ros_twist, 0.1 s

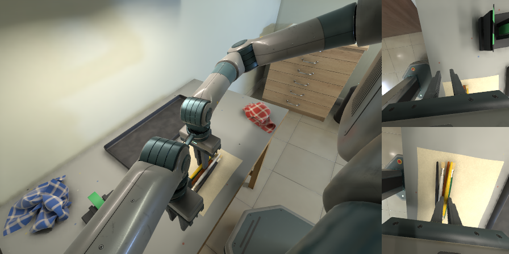R 432 96 820, -1 -10 -99, 100 -2 0, 12. L 356 313 871, 0 0 -100, 100 -2 0, 29. Base. Camera 195 431 1378, 48 -56 -67, -79 -61 -5

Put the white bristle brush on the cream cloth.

right_twist: {linear: {x: -0.002, y: 0.008, z: -0.019}, angular: {x: 0.00, y: 0.00, z: 0.00}}
right_gripper: {position: 0.008}
left_twist: {linear: {x: 0.071, y: -0.018, z: -0.077}, angular: {x: 0.00, y: 0.00, z: 0.00}}
left_gripper: {position: 0.029}
cmd_vel: {linear: {x: 0.000, y: 0.000}, angular: {z: 0.00}}
